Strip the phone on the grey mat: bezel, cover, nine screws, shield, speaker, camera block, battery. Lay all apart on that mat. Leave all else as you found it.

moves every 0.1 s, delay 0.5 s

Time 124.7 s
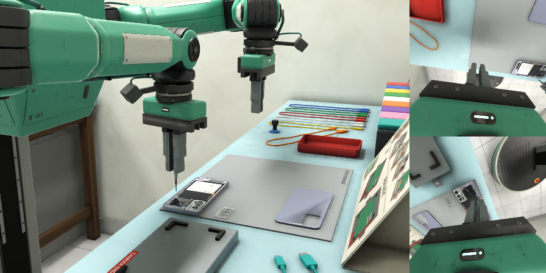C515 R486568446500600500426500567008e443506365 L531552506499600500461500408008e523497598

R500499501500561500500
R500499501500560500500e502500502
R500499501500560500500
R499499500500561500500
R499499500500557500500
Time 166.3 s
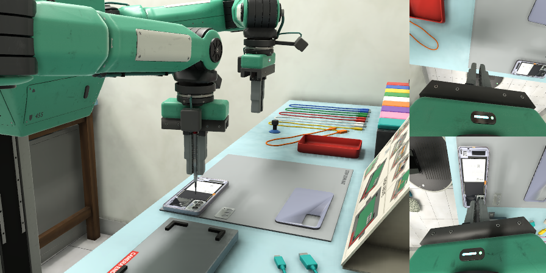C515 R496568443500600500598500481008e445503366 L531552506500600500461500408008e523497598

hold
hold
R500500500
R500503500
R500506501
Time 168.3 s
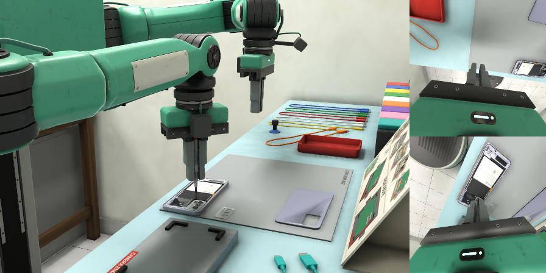C515 R496571443501600500590499543008e444520366 L530552506500600500461500408008e524498597

R499514497499439501500e499502499
R500512498500438501500e500501500
R500510498500438500500
R500508499500439499500
R500507499500439499500
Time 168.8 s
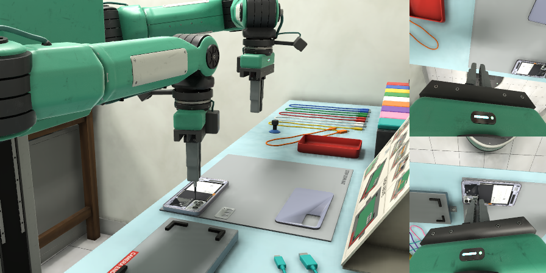C515 R495571443501600500504500600008e444517366 L530552506500600500461500408008e524497597

R501507499500438500500
R500506500500438500500
R500507500500439500500e502498502
R500507500500439499500
R500507500500439500500
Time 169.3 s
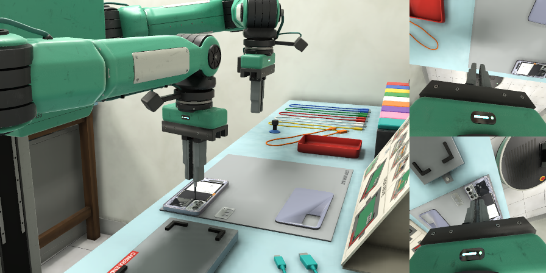C515 R495571442500600500413500550008e444515365 L531552506500600500461500408008e524498597

R500507500500438500500
R500507500500438500500
R499507501500439499500
R499507501500439499500
R499507501500439500500e501497500
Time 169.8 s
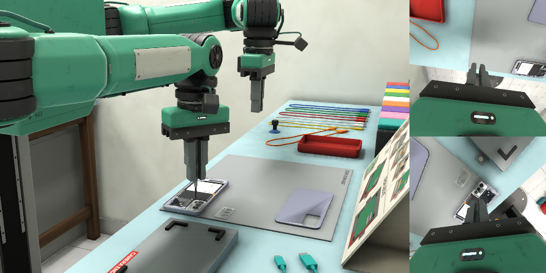C515 R496571442500600500416500446008e444513366 L531552506500600500461500408008e524497598

R499507501500438500500
R499507501500442500500
R499507500500463499500
R499507500500485499500
hold
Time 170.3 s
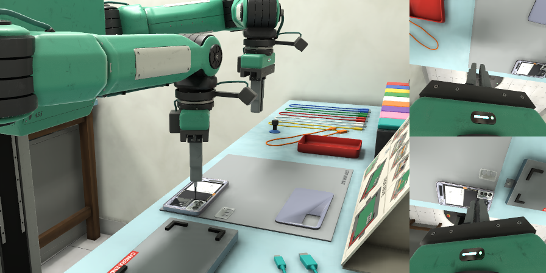C515 R496571442500600500508500400008e444512366 L531552506500600500461500408008e523497598

hold
R500501500
R500496500500504500500
R500495500500524500500
R499495500500546500500
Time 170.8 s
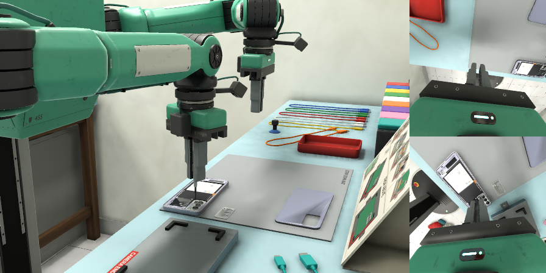C515 R496571443500600500567500426008e444511366 L530552506500600500461500408008e523498598

R498497500500558500500
R499498499500560500500
R499499499501560500500e499500499
R499499499501560500500
R498498499500561500500
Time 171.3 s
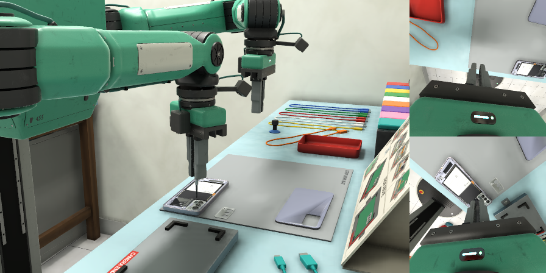C515 R497569442500600500549500413008e445510366 L531552506499600500461500408008e523498598

R498498500500561500500
R498498500500561500500e500499499
R498499500500560500500
R499499500500560500500
R498499500500561499500
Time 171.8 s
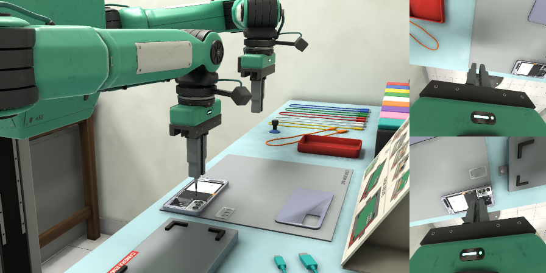C515 R496569442500600500447500415008e444510366 L531552506499600500461500408008e523498598

R498499500500561499500
R498499500500561500500e500499499
R499500501500561500500
R499499501500560500500
R499500501500560500500
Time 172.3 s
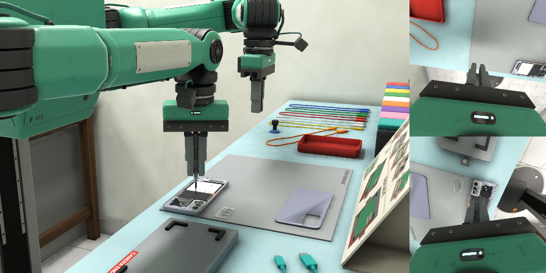C515 R496568442499600500400500507008e444511366 L531552506499600500461500408008e523498598

R499499501500561500500
R499499501500561500500e501498500
R499499501500561500500
R499499501500561500500
R499500501500560500500
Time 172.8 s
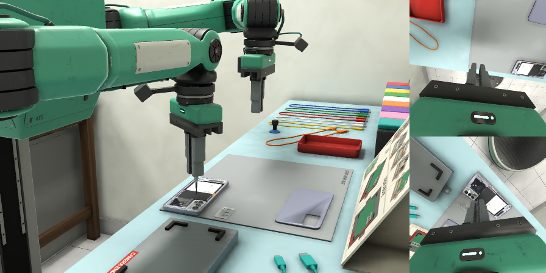C515 R496568442500600500460500592008e444511366 L531552506499600500461500408008e523498598

R500500500500560500500
R500499500500561500500
R500499500500561500500e502499502
R500499500500557500500
R500499500500536500500
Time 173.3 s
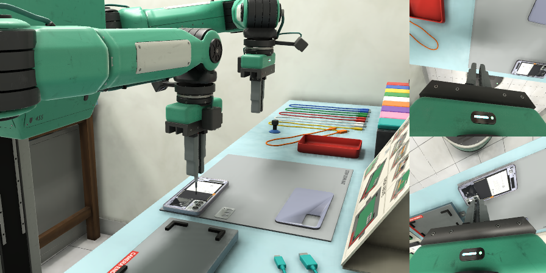C515 R496568443500600500563500577008e444511366 L531552506499600500461500408008e523498598

R499500500500514500500
hold
hold
hold
hold
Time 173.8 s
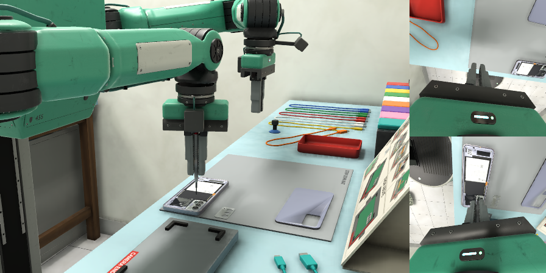C515 R496568443500600500599500485008e445511366 L531552506500600500461500408008e523498598

hold
R499501500
R498504500500501499500
R498505500
R499505500
R499505500
R498505500500496500500
R498505500500476500500
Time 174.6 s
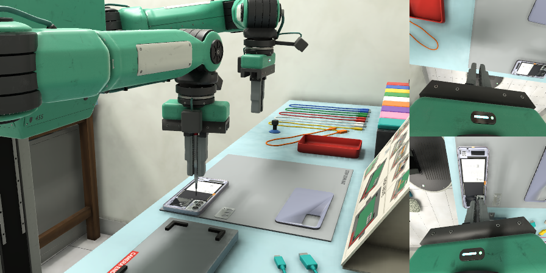C515 R496569443500600500598500480008e445512366 L531552506499600500461500408008e523498598

R498506500500453501500
R498506500500441501500
R498505499500439500500e499500499
R498505499500439500500e499499499
R498505499500439500500
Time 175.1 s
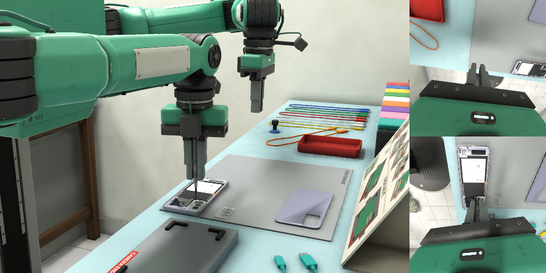C515 R496571443501600500599499485008e444513366 L531552506500600500461500408008e523498598

R498506499499439500500
R498505499500438500500
R499505499500438500500e500499500
R499506499500439500500
R499506499500439500500
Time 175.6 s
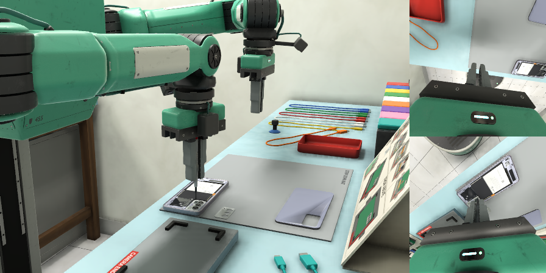C515 R495571443500600500564500577008e444512366 L531552506499600500461500408008e523499598

R499505499500438500500
R499506499500438500500
R499506499500439500500e500500500
R500505500500439500500
R500506500500439500500
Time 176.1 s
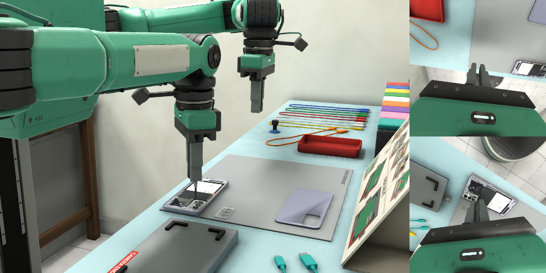C515 R495571442500600500462500592008e444511366 L531552506500600500461500408008e523498598

R500506500500439500500
R500506500500438500500
R500506501500438500500e502502501
R499506501500439500500e501500501
R499506501500439500500e501500501
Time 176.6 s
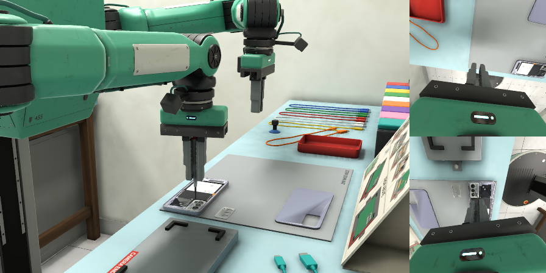C515 R496571442500600500400500509008e444510365 L531552506500600500461500408008e523498598

R499506501500438500500
R499506501500438500500
R499506501500439500500
R498506501500439501500
R498506501499443500500
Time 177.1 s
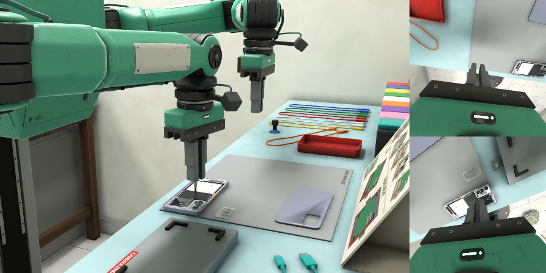C515 R496571442501600500445500416008e444509366 L531552506500600500461500408008e523498598

R498506501500462500500e501500501
Re501501501
hold
hold
R499500500
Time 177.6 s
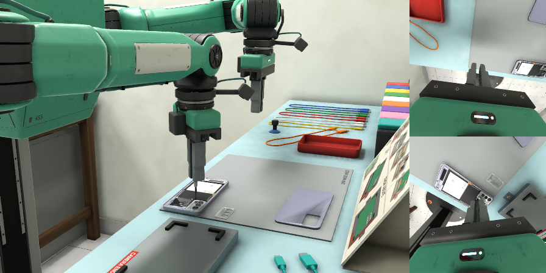C515 R496571442500600500539500408008e444509366 L531552506500600500461500408008e523498598

R499495501500503500500
R499494500500524500500
R499495500500546500500
R499497499500558500500
R499498499500560500500e501499501
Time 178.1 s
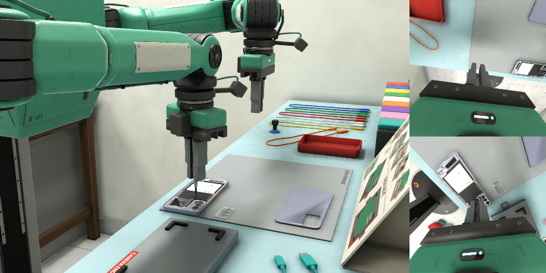C515 R496571442501600500567500426008e444509366 L531552506500600500461500408008e523498598

R499498499501560500500
R499498500501560500500
R499499500501561500500e499498499
R499499500500561500500
R498498499500560500500
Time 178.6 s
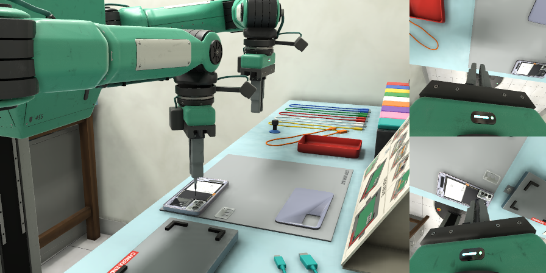C515 R496569442500600500519500402008e444508366 L531552506500600500461500408008e523498598

R498498499500560500500
R498499500500561500500
R498499500500561500500e501498501
R498499500500561500500
R499499500500560499500
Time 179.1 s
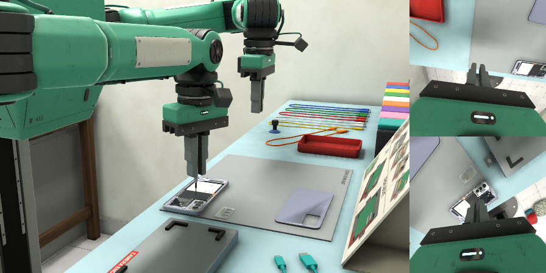C515 R496568442500600500416500446008e444507366 L531552506499600500461500408008e523498598

R499500501500560499500
R499499501500561500500
R498499501501561500500e500499500
R498499501500560500500
R499500501500560500500
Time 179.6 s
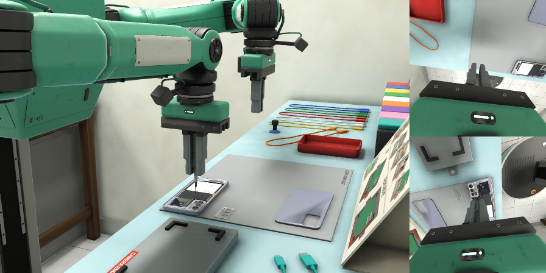C515 R496568442499600500413500550008e444507366 L531552506499600500461500408008e523498598

R499500501500561500500
R500499501500561500500e502499502
R500499501500561500500
R500499501500561500500
R499499500500560500500
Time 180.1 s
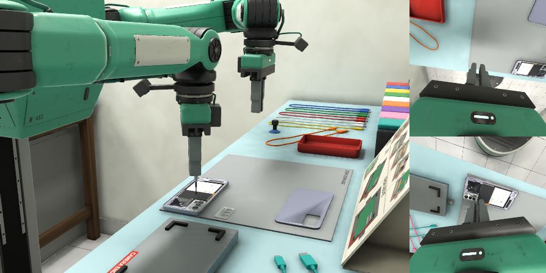C515 R495568442500600500503500600008e444507366 L531552506500600500461500408008e523498598

R499500500500560500500
R500499500500557500500e500499499
R500499500500537500500
hold
R499500500500502500500
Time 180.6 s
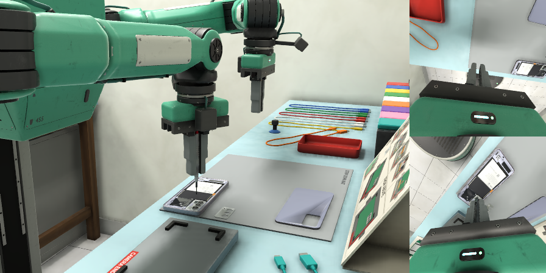C515 R496568443500600500590500543008e444507366 L531552506499600500461500408008e523499598

hold
R499499500
hold
hold
R498502500
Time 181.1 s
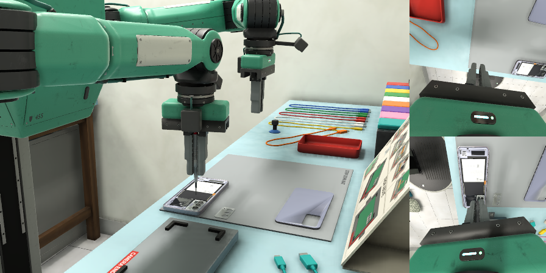C515 R496568443500600500598500480008e445506366 L531552506500600500461500408008e523498598

R498505500
R499506500
R499505500
R499505500
R498505500500497500500
R498506500500477500500
R498506500500454500500
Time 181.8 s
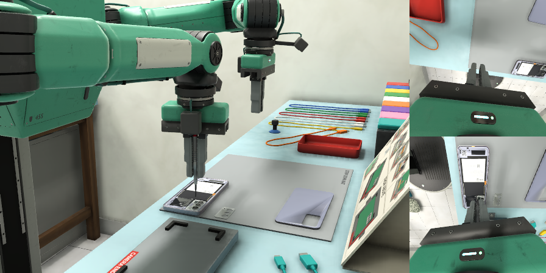C515 R496570443500600500598500480008e445507366 L531552506499600500461500408008e523498598

R498506499500441500500e499501500 Le500501499
R498506499500439500500e499501499
R498506499500439500500e500502500 Le501503498
R498506499500439500500e500502500
R498506499500439500500
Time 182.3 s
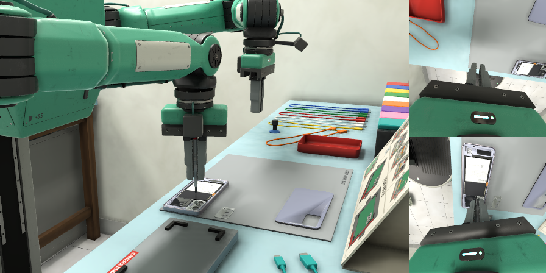C515 R496571443500600500600500501008e445508366 L531552506500600500461500408008e523498598

R498506499500438500500
R498506499500438500500
R499506499499439500500
R499506499499439500500e501501501
R499506499500438500500e500501500
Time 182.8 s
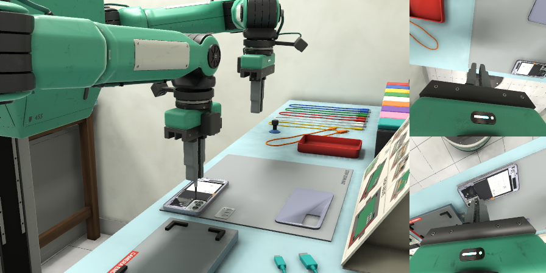C515 R495571443500600500555500583008e444507366 L531552506500600500461500408008e523498598

R499506499500438501500e501502501
R500506499500439501500e502503502
R500506500500439500500e501504500 Le500501499
R499506500500439500500e501504501
R499506500500438500500e500503499
